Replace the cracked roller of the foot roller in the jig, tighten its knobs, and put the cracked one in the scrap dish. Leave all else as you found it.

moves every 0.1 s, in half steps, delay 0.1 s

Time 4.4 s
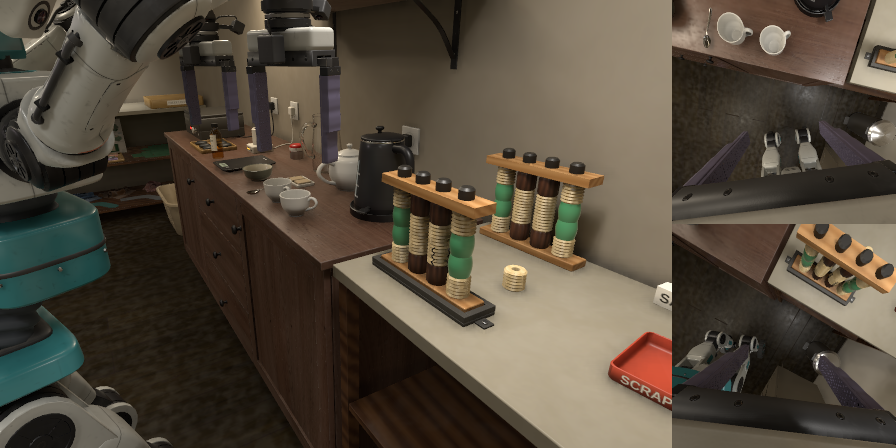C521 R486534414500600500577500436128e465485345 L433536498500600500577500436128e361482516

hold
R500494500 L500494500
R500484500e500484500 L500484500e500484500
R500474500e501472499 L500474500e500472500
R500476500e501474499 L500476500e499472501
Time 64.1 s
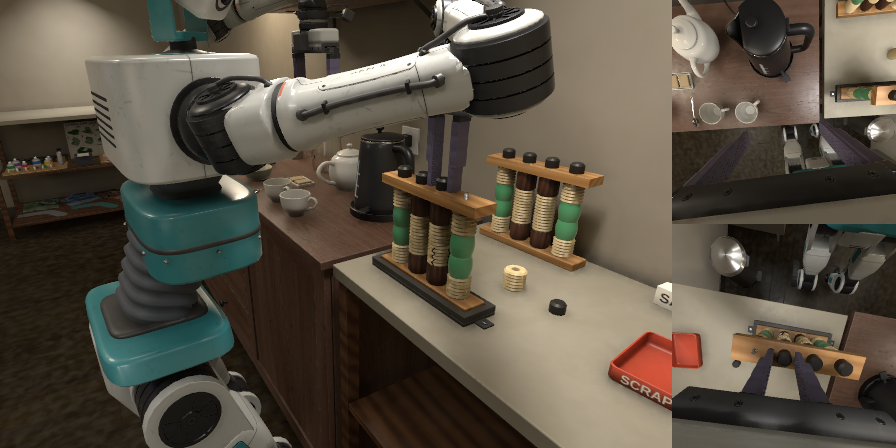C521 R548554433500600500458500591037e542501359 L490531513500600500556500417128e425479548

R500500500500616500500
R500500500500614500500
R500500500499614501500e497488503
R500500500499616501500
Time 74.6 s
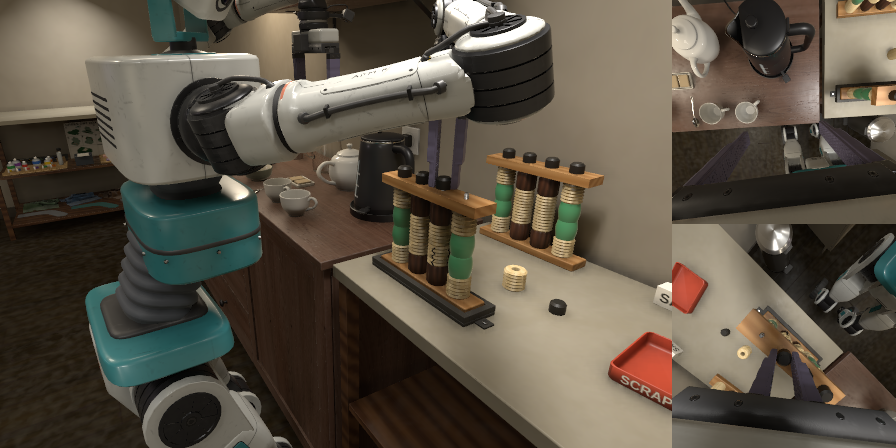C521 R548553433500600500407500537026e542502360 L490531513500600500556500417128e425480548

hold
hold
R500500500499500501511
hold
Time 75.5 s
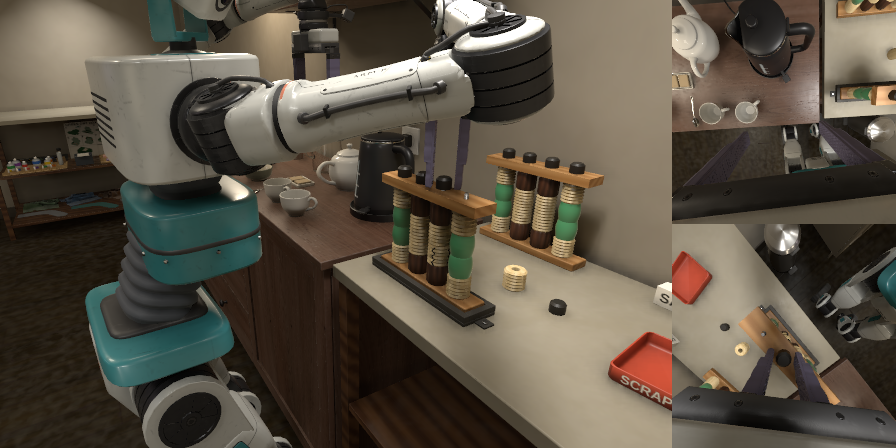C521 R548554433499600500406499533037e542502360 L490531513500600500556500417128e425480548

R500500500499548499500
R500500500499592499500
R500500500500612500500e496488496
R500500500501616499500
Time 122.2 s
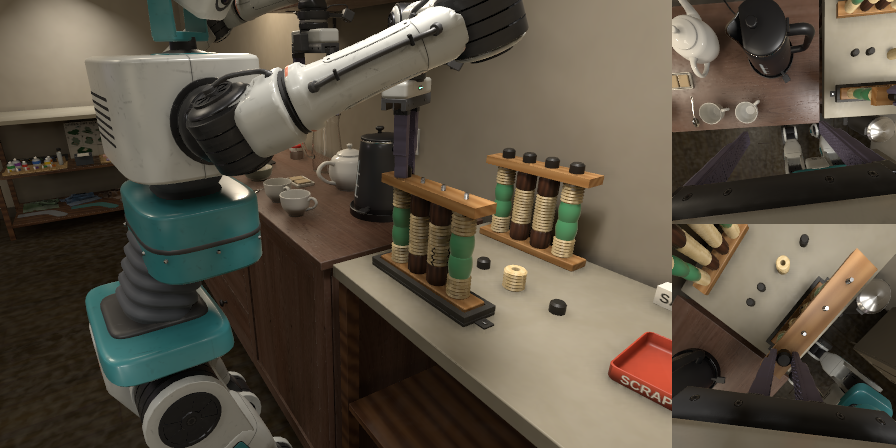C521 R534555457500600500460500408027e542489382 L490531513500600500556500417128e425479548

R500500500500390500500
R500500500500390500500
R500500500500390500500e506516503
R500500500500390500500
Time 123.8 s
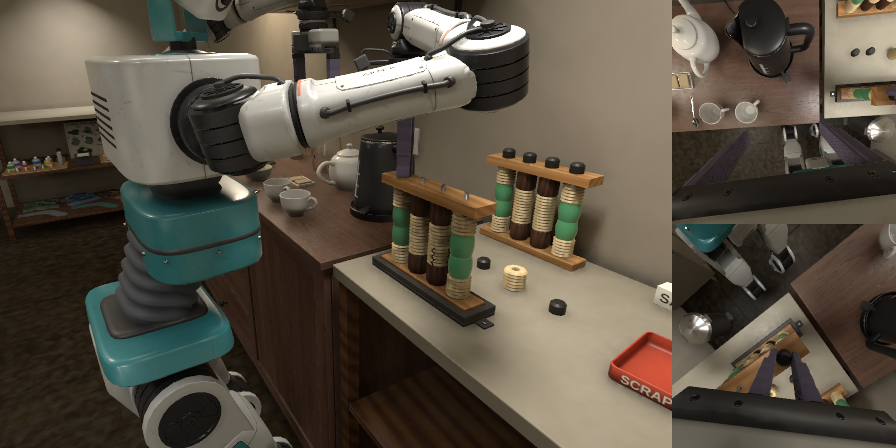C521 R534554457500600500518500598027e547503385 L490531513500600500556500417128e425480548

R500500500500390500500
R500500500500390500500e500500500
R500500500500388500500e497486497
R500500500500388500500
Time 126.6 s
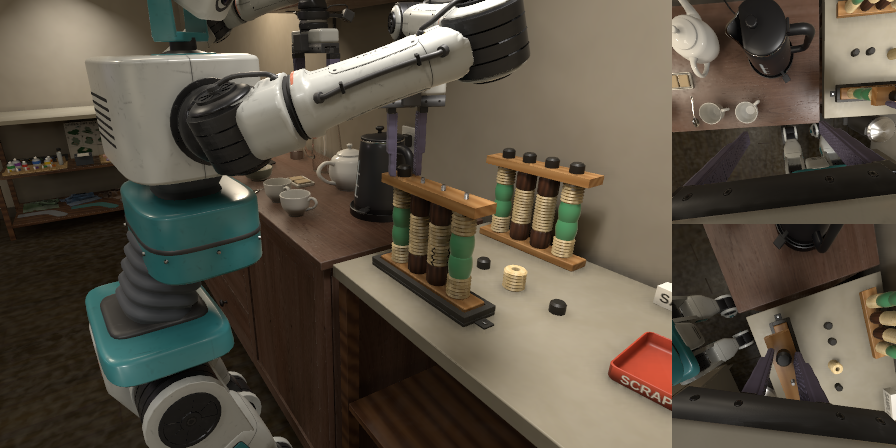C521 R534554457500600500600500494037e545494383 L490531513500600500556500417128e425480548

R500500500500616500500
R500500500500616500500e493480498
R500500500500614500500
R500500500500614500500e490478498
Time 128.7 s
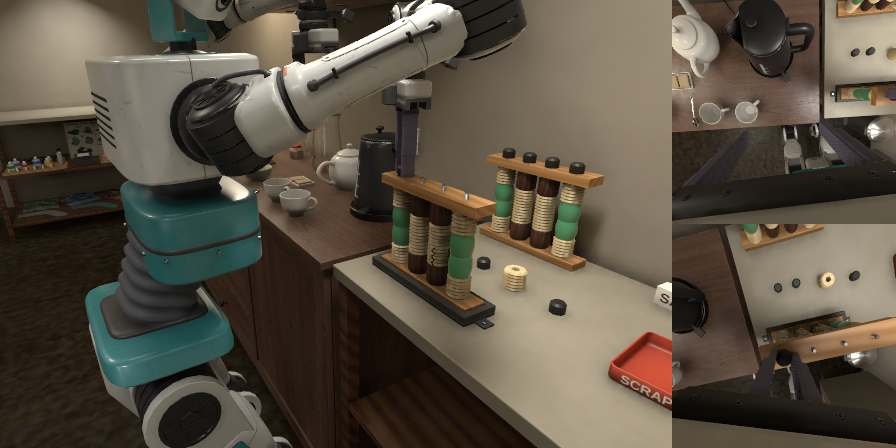C521 R534554457500600500526500403027e542488382 L490531513500600500556500417128e425480548

R500500500501386501500
R500500500501386501500e506516500
R500500500501384501500
R500500500501384501500
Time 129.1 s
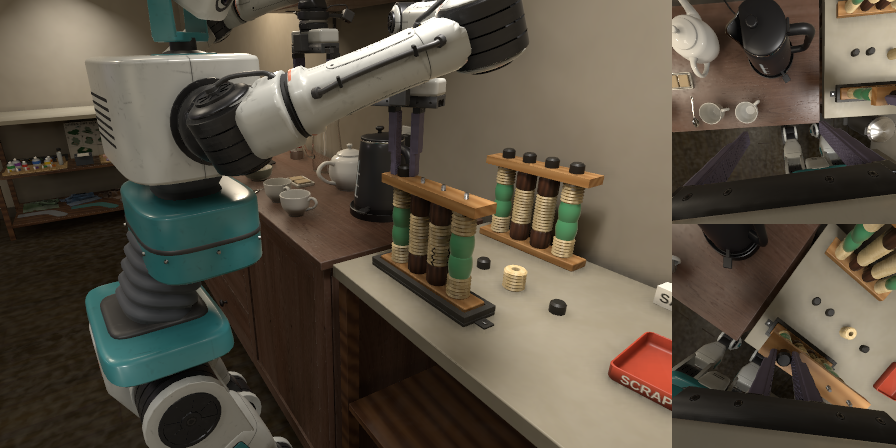C521 R534554457500600500591500458027e544492383 L490531513500600500556500417128e425480548

R500500500501386501500e506516500
R500500500501386501500
R500500500500384500500
R500500500500384500500e506518503
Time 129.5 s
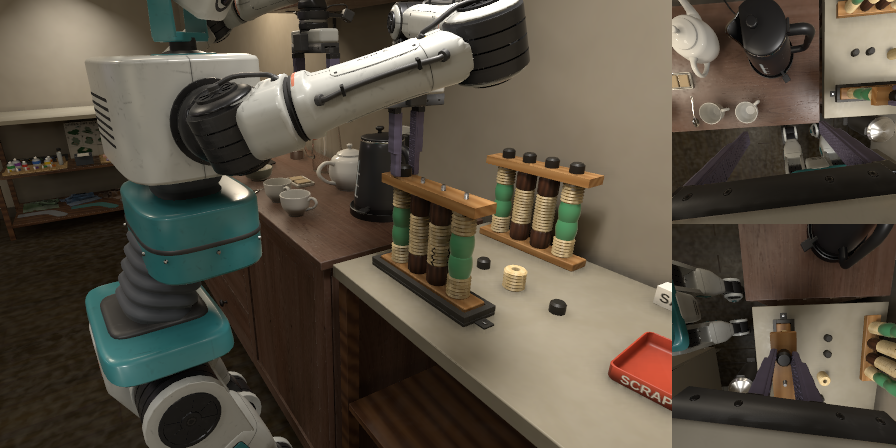C521 R534554457500600500590500543027e545496383 L490531513500600500556500417128e425480548

R500500500499384501500
R500500500499386501500e504514501
R500500500500386500500
R500500500500384500500
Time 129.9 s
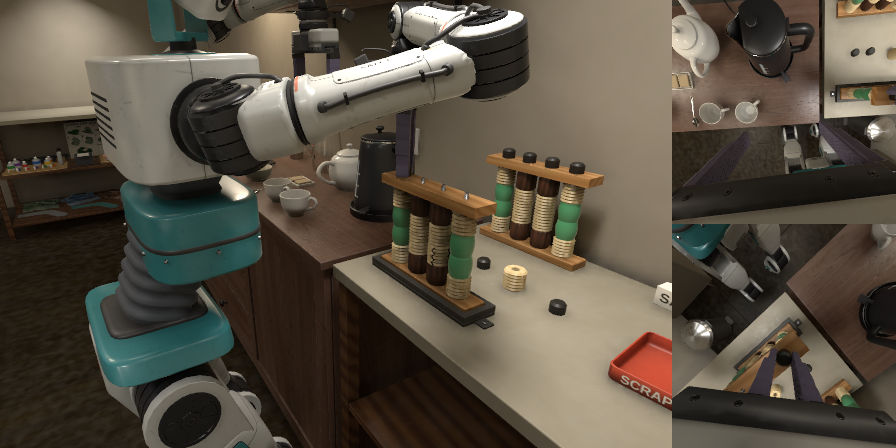C521 R534554457500600500525500597027e546500384 L490531513500600500556500417128e425480548

R500500500499384501500e503510503
R500500500500384500500
R500500500500386500500
R500500500500386500500e503514506
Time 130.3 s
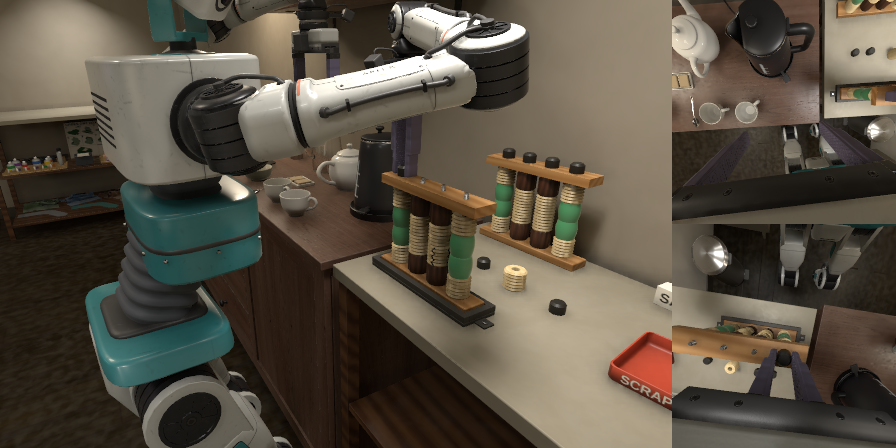C521 R534554457500600500441500581027e547503384 L490531513500600500556500417128e425480548

R500500500500384500500
R500500500500392500510
R500500500500434500500e500502503
R500500500500476500500
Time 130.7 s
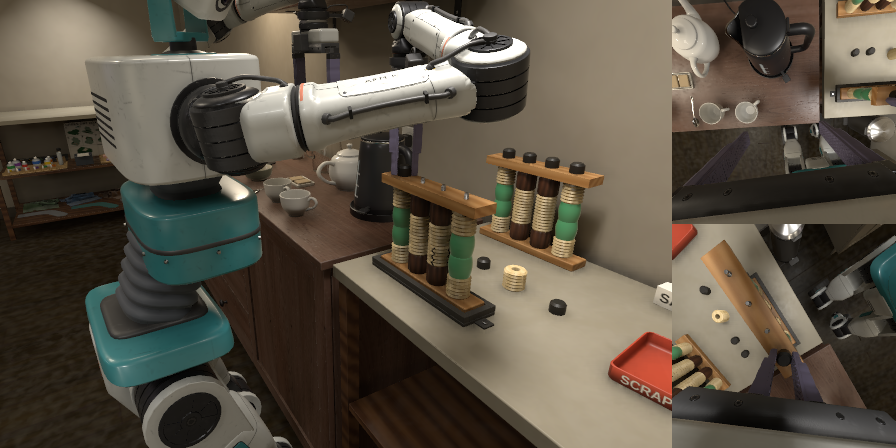C521 R534554457500600500401500513027e548506385 L490531513500600500556500417128e425480548

hold
hold
hold
R500500500500510500500
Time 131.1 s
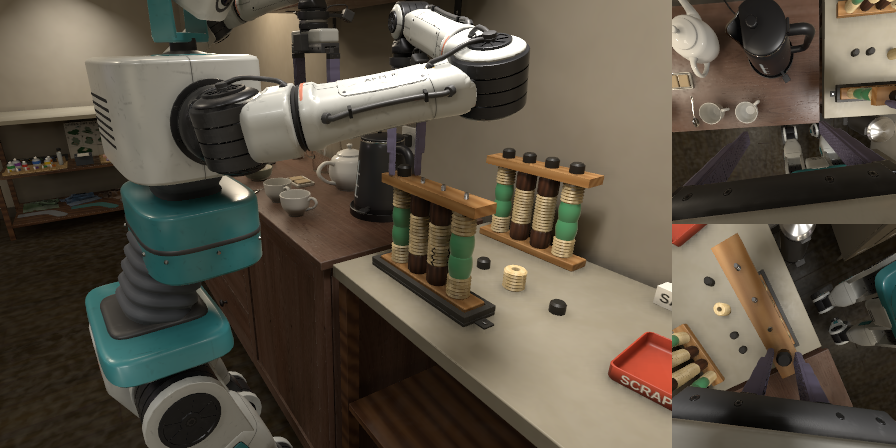C521 R534554457500600500400500509037e547506385 L490531513500600500556500417128e425480548

R500500500500550500500
R500500500500592500500
R500498500500610500500e497484497
R500498500500614500500
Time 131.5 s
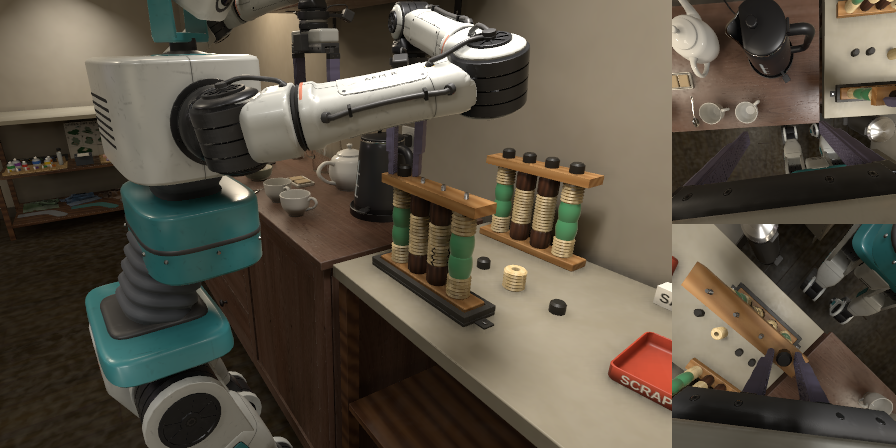C521 R534554457500600500415500553037e547505385 L490531513500600500556500417128e425480548

R499500499500616500500
R500502500500616500500e496484499
R500500500500616500500
R500500500500614500500
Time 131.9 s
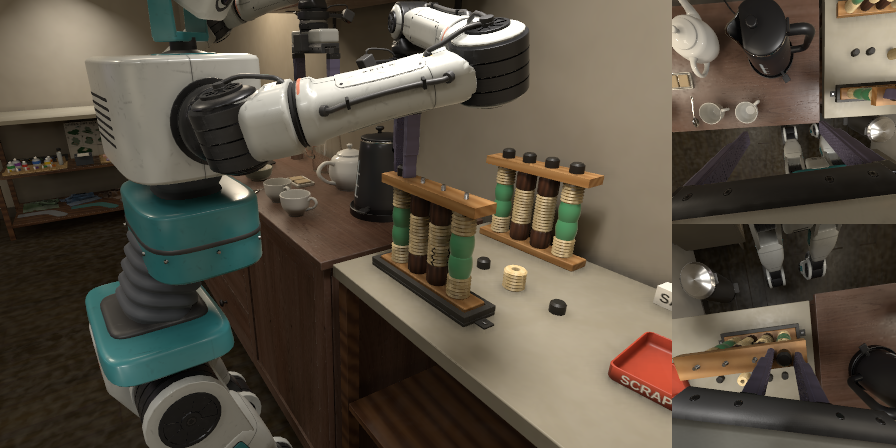C521 R534554457500600500487500599037e547502384 L490532513500600500556500417128e425480548

R500500500499614501500e496482499
R500500500499616501500
R500498500500616500500
R499500501500614500500e494484497
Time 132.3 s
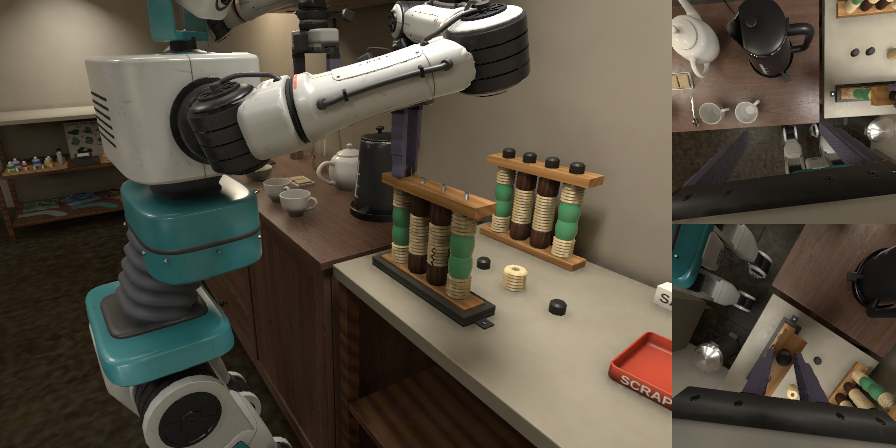C521 R534554457500600500568500573037e546498383 L490531513500600500556500417128e425479548

R500500500500614500500
R500500500500614500500
R500500500500616500500e493480498
R500500500499616501500
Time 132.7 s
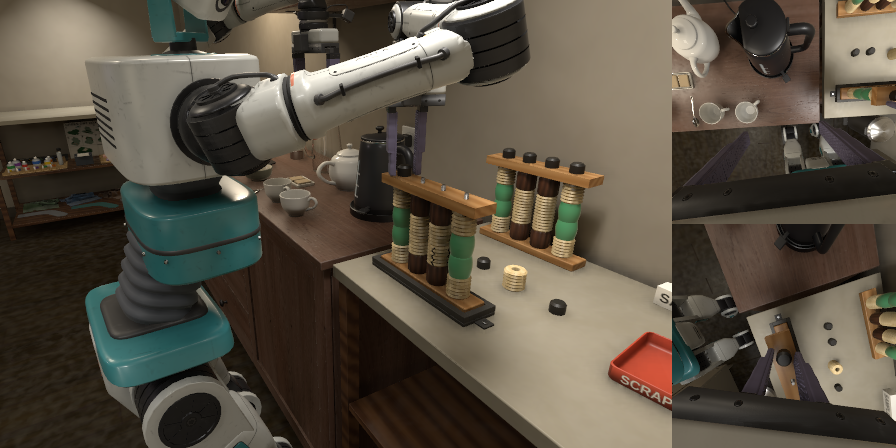C521 R534554457500600501600500494037e545495383 L490531513500600500556500417128e425480548

R500500500500614500500
R500500500500614500500e492478500
R500500500500616500500
R500498500500616500500
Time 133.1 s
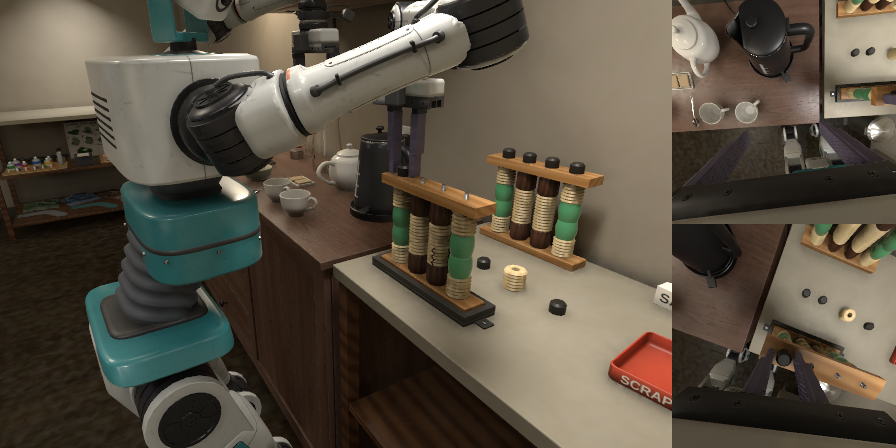C521 R534554457500600500559500419037e543491382 L490531513500600500556500417128e425480548

R499500499500614500500e490478498
R500500500500614500500
R500500500500614500500
R500500500500608500463e490480498
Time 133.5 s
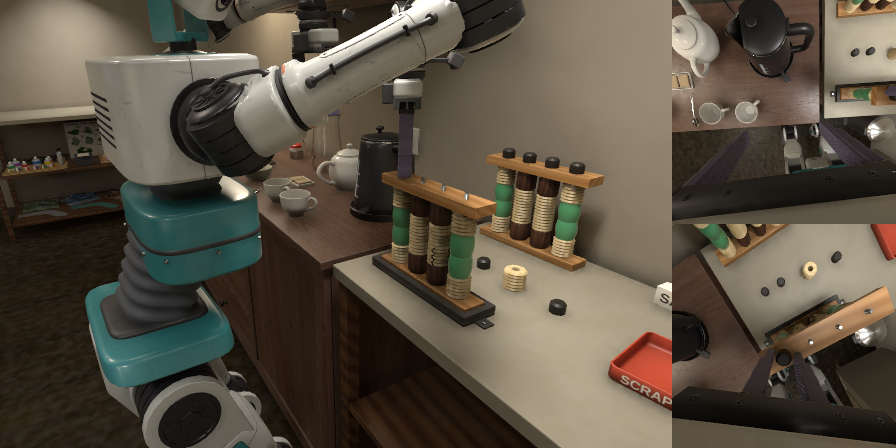C521 R534554457500600500476500403037e541486382 L490531513500600500556500417128e425480548

R500500500500566500500
R500500500500522500500
R500500500
R500500500500500500500
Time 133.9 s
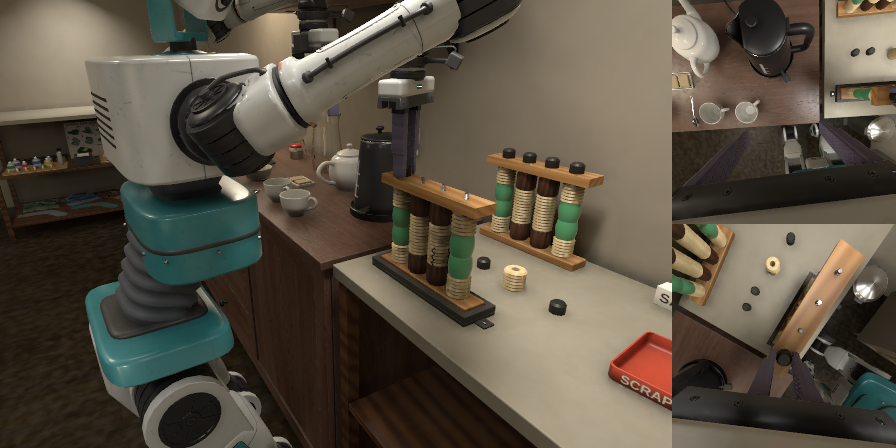C521 R534554457500600500439500420027e540483382 L490531513500600500556500417128e425480548

hold
hold
hold
R500500500500452500500
R500500500500402500500e509518497
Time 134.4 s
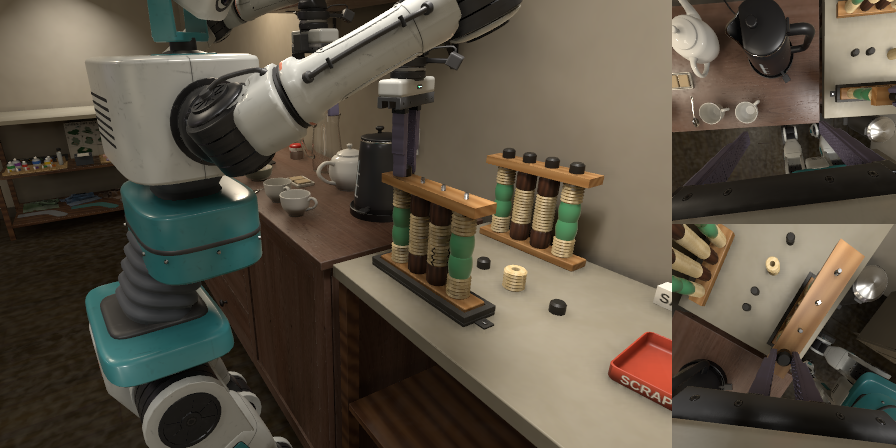C521 R534554457500600500443500418027e540483382 L490531513500600500556500417128e425480548

R500500500500386500500
R500500500500386500500
R500500500501386501500e508518500
R500500500501384501500
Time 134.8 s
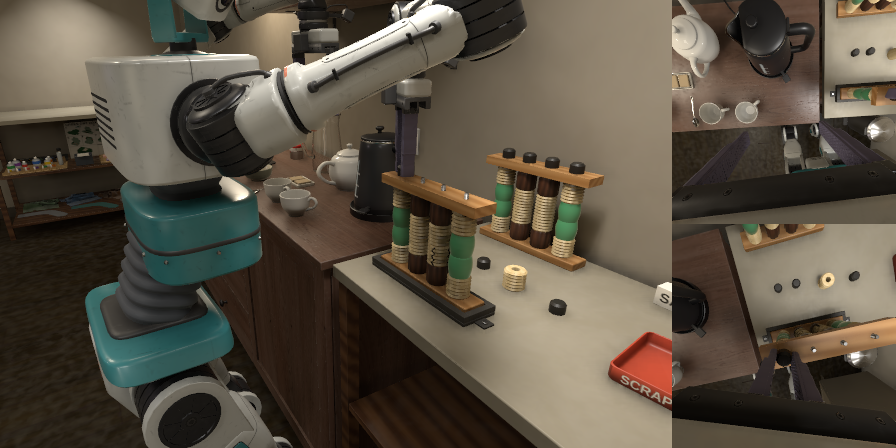C521 R534554457500600500525500403027e542488382 L490531513500600500556500417128e425480548

R500500500500384500500
R500500500500384500500e507518502
R500500500501386501500
R500500500500386500500
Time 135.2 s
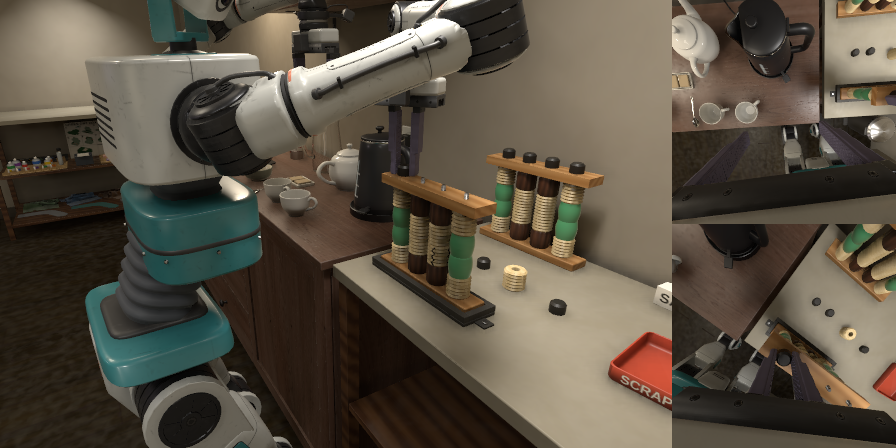C521 R534554457500600500591500458027e544492382 L490531513500600500556500417128e425480548

R500500500500384500500e506516503
R500500500499384501500
R500500500500386500500
R500500500500386500500e504514501
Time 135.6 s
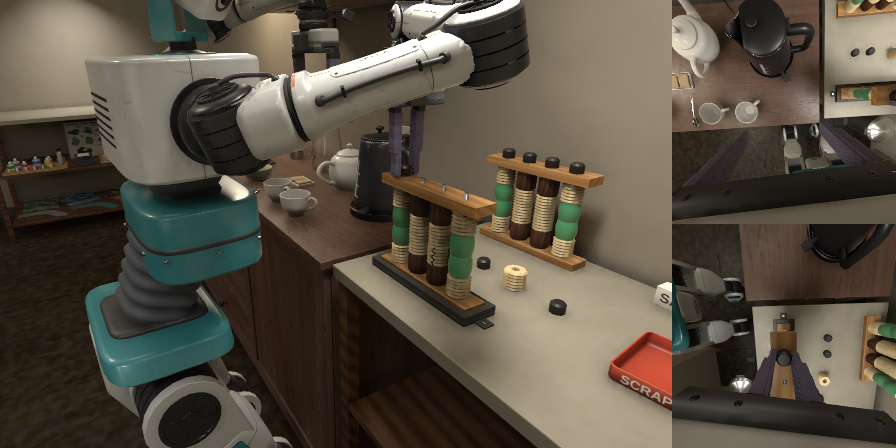C521 R534554457500600500590500543027e545496383 L490531513500600500556500417128e425480548

R500500500499384501500
R500500500500384500500e503512503
R500500500500384500500
R500500500499384501500
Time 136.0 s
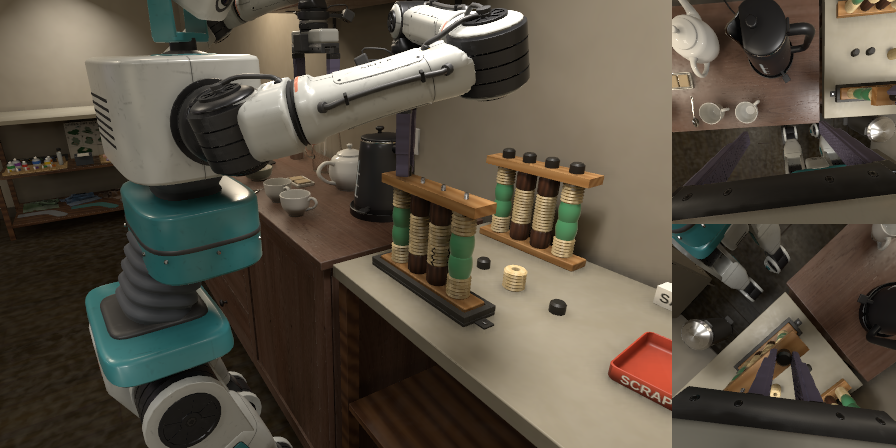C521 R534554457500600500524500597027e546499384 L490532513500600500556500417128e425480548

R500500500500386500500e503510506
R499500499500386500500
R499500499500384500500
R500500500500384500500e503512506
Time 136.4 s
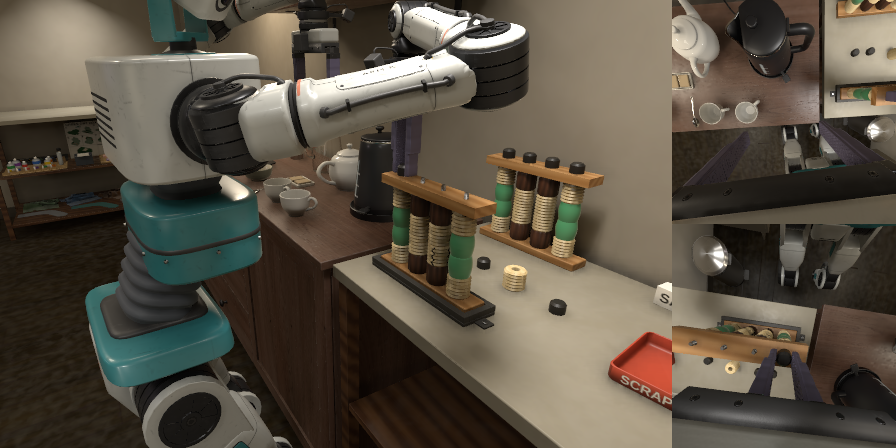C521 R534554457500600500441500581027e547503384 L490531513500600500556500417128e425480548

R500500500500384500500
R500500500500394500510
R500500500500434500500
R500500500500476500500
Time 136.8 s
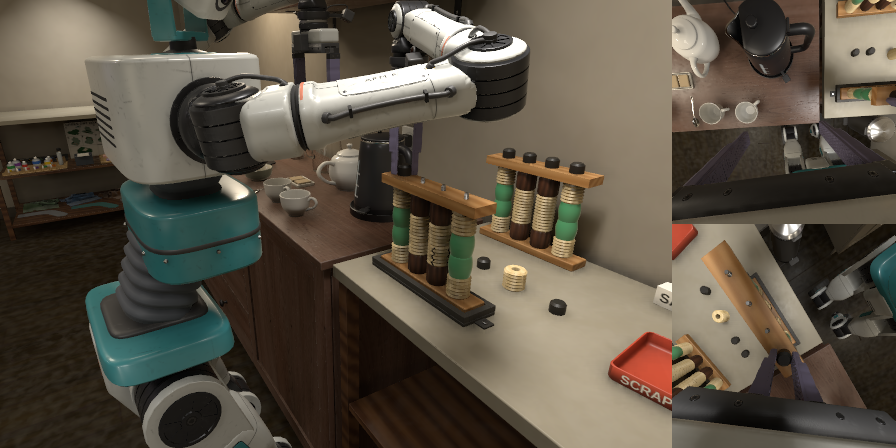C521 R534554457500600500401500514028e548506385 L490531513500600500556500417128e425479548

hold
R500500500500510500500
R500500500500550500500e497488497
R500500500500592500500
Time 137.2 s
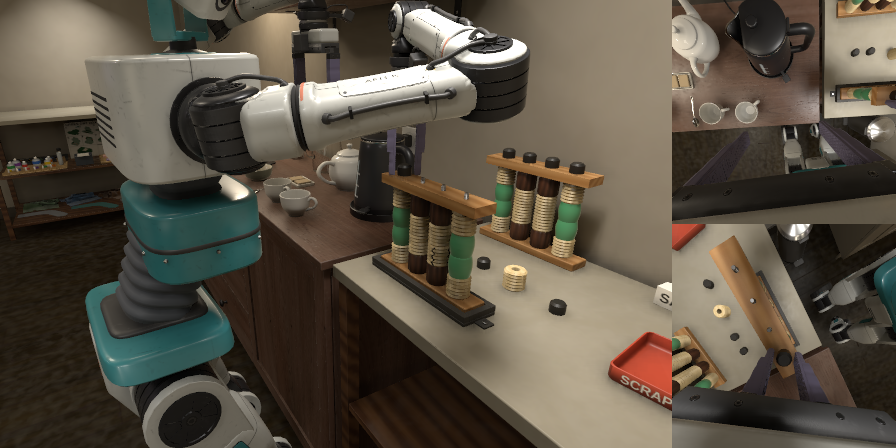C521 R534554457500600500401500517037e548506386 L490531513500600500556500417128e425479548

R500498500500612500500
R500498500500616500500e497484494
R500500500500616500500
R500500500500614500500
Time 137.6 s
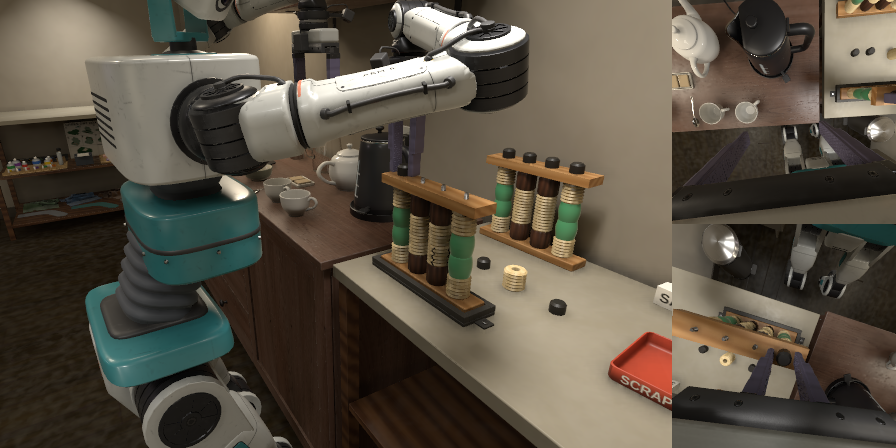C521 R534554457500600500447500585037e547503385 L490531513500600500556500417128e425480548

R500502500500614500500e496484496
R500500500500614500500
R499498499500616500500
R500500500500616500500e496484499
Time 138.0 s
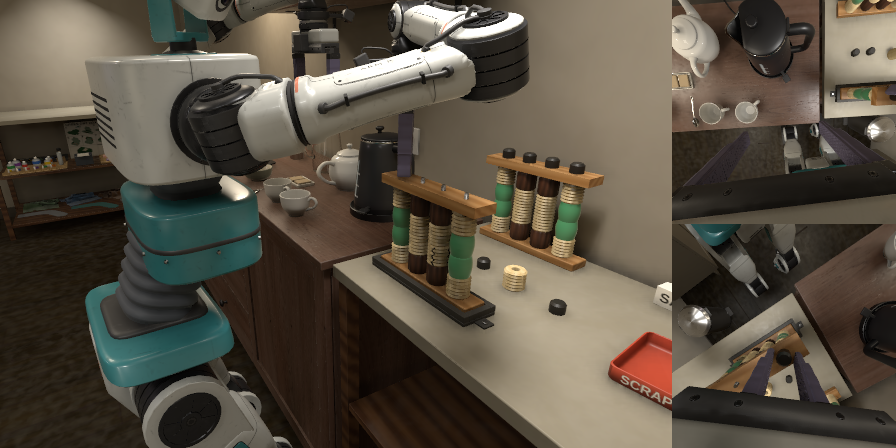C521 R534554457500600500530500595037e546500384 L490531513500600500556500417128e425480548

R500500500499614501500
R500500500499614501500e494482497
R500500500500616500500
R500500500500616500500
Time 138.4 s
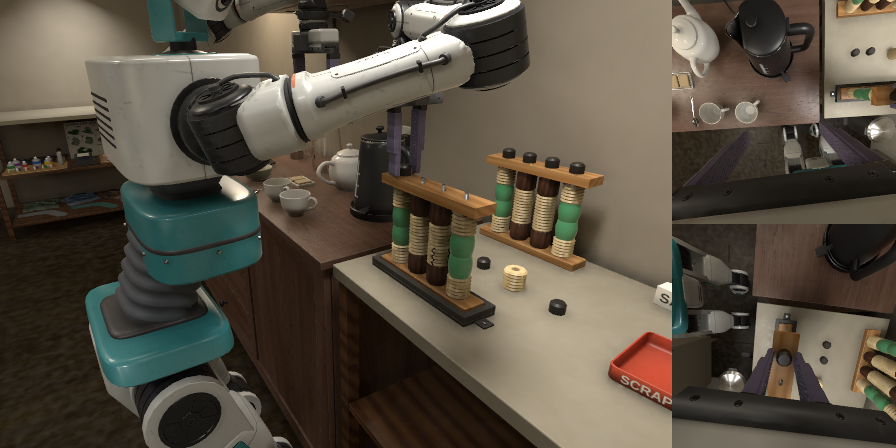C521 R534554457500600500593500537037e545496383 L490532513500600500556500417128e425480548

R500500500500614500500e494482497
R500500500500614500500
R500500500500614500500e492478500
R500500500500616500500
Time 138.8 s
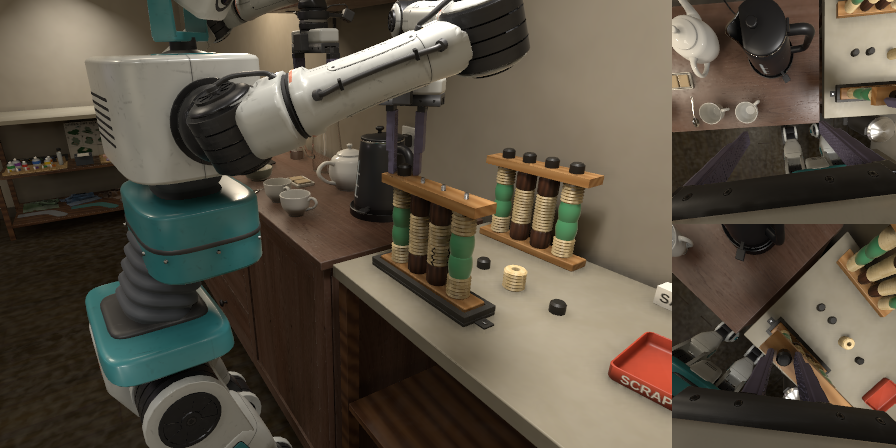C521 R534554457500600500588500452037e544493382 L490531513500600500556500417128e425479548

R500500500500616500500
R500500500500614500500e492480500
R500500500500614500500
R500498500500608500463
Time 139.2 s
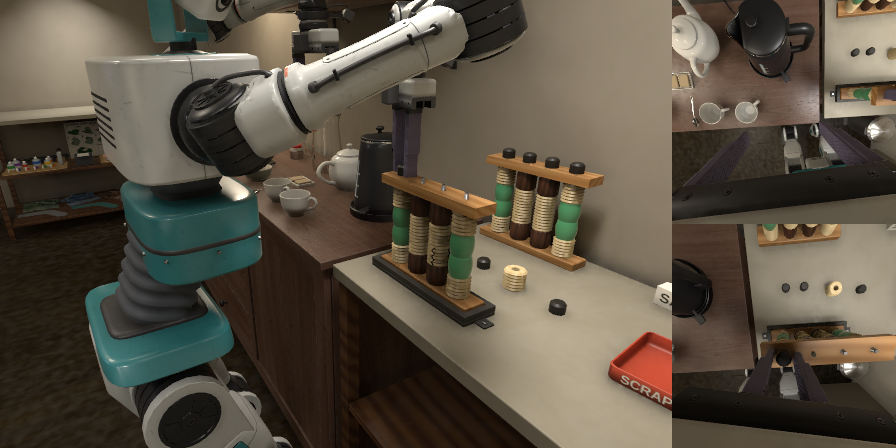C521 R534554457500600500520500402037e542488382 L490531513500600500556500417128e425480548

R500500500500566500500
R500500500501522501500e496492499
hold
R500500500500500500500
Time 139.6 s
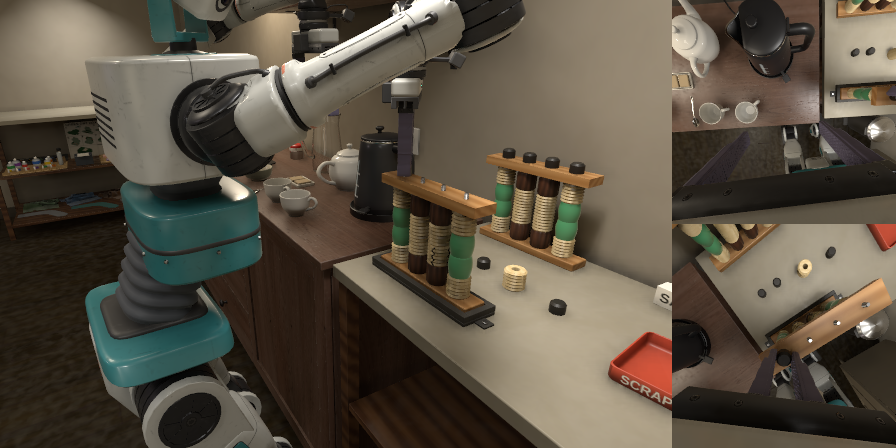C521 R534554457500600500479500402027e541486382 L490531513500600500556500417128e425480548

hold
R500500500500492500500
R500500500500450500500
R500500500500408500500
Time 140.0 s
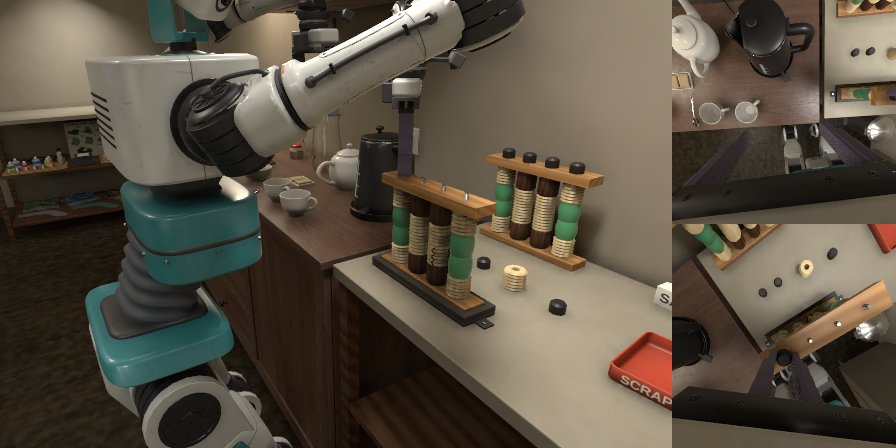C521 R534554457500600500486500401027e541486382 L490531513500600500556500417128e425480548

R500500500500390500500e508518500
R500500500500386500500
R500500500500384500500
R500500500500384500500e507518502
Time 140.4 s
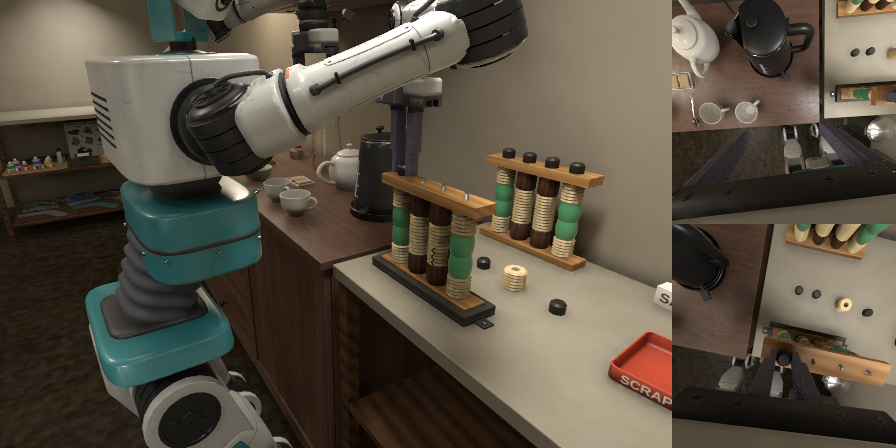C521 R534554457500600500564500423027e543490382 L490531513500600500556500417128e425480548

R500500500500384500500
R500500500500386500500e506516500
R500500500500386500500
R500500500500384500500
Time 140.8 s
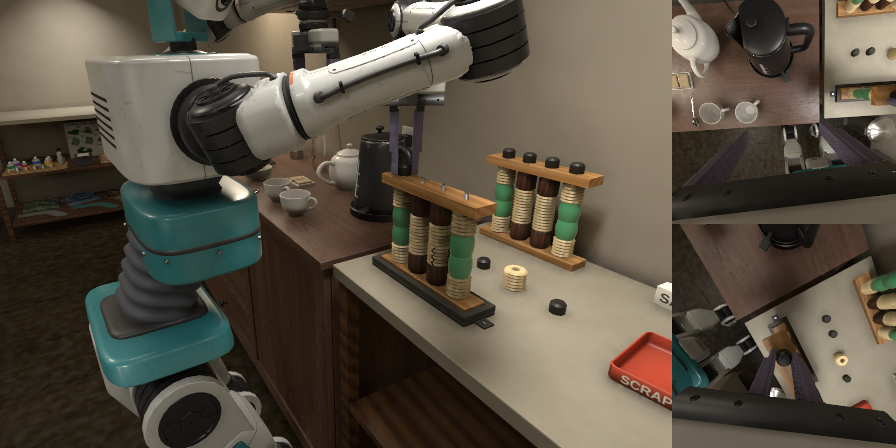C521 R534554457500600500600500500027e544494383 L490531513500600500556500417128e425480548

R500500500500384500500e504514501
R500500500500386500500
R500500500500386500500
R500500500500384500500e504514504
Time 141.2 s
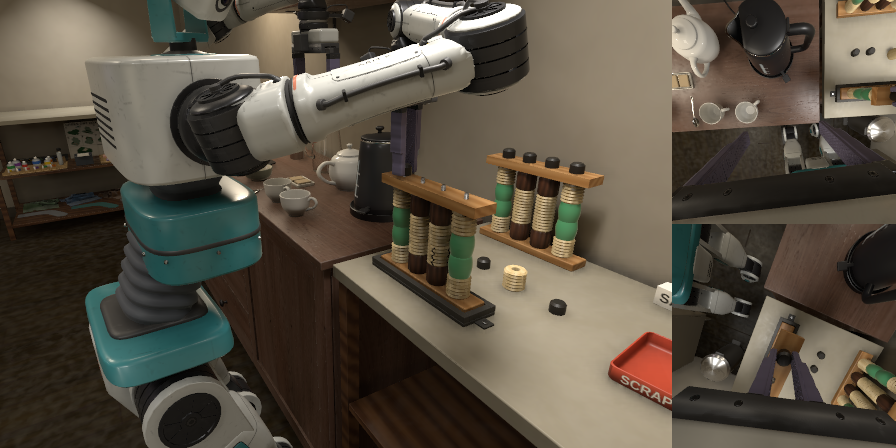C521 R534554457500600500564500577027e546498383 L490531513500600500556500417128e425480548

R500500500500384500500
R500500500500384500500e503512503
R500500500499384501500
R500500500500386500500
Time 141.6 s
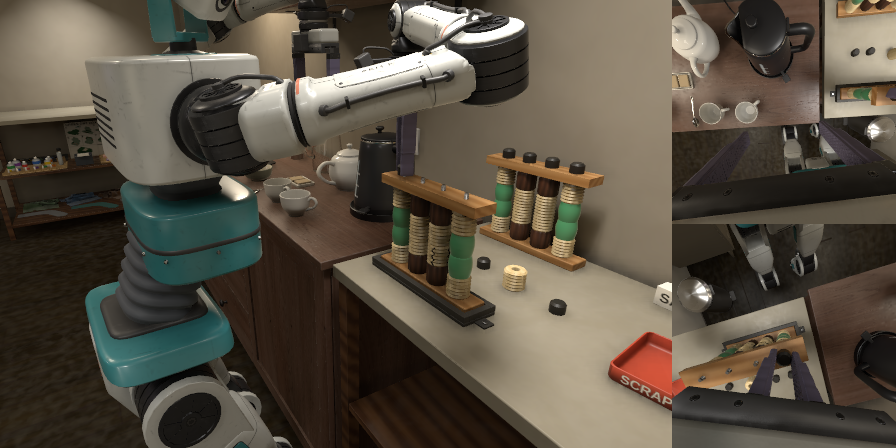C521 R534554457500600500481500598027e547501384 L490532513500600500556500417128e425480548

R500500500500386500500e503510503
R500500500500384500500
R500500500500384500500
R500500500500392500500e501510504
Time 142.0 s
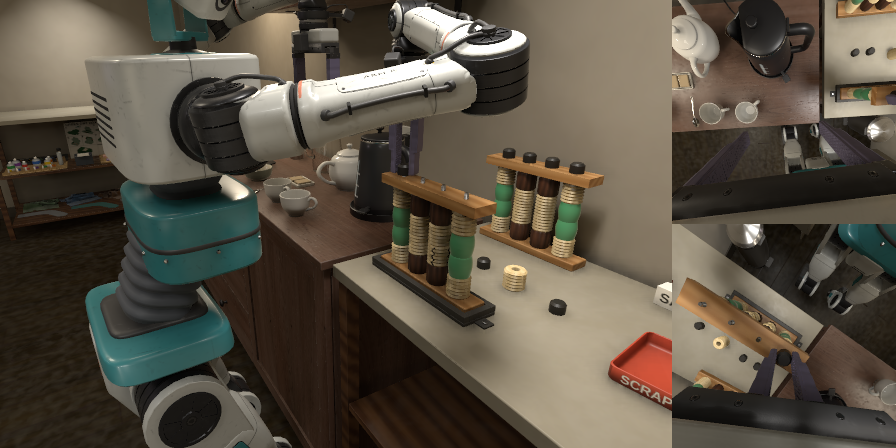C521 R534553457500600500412500548027e547504385 L490531513500600500556500417128e425479548

R500500500500434500500
R500500500500478500500
hold
hold
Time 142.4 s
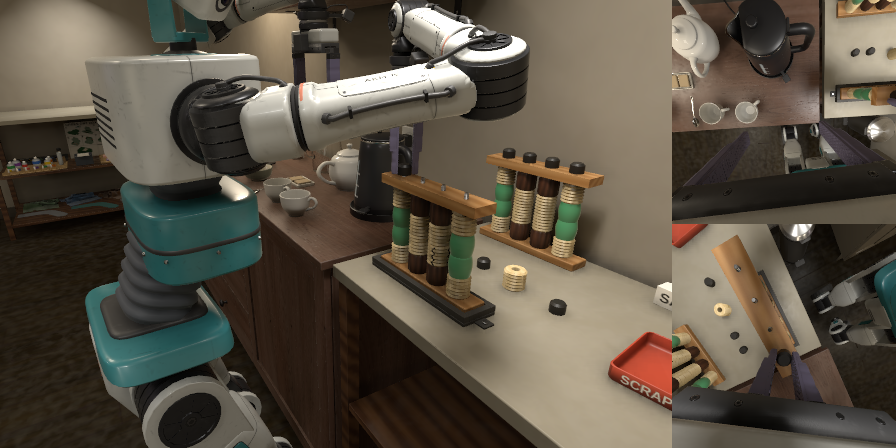C521 R534553457500600500400500509027e547506385 L490531513500600500556500417128e425480548

R500500500500500500510
hold
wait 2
R500500500500508500500
R500500500500548500500
